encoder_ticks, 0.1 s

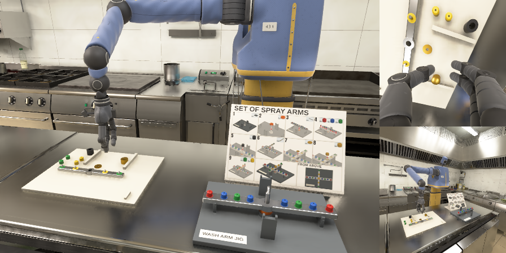R joints 95 77 -119 92 -66 0 -87, 611 -719 89, -1 1 -100, -98 -20 0, 36, tips 0 -30 177, 15 28 178, -15 28 178. Torso joints 899. Base. Camera 1563 -193 565, -92 -17 -36, -18 98 0
3132,2929,689,3099,1300,2052,1057,36,0,-30,177,15,28,178,-15,28,178,899,0,0,2048

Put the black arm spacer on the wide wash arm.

3149,2957,665,3065,1304,2061,983,36,0,-30,177,15,28,178,-15,28,178,899,0,0,2048
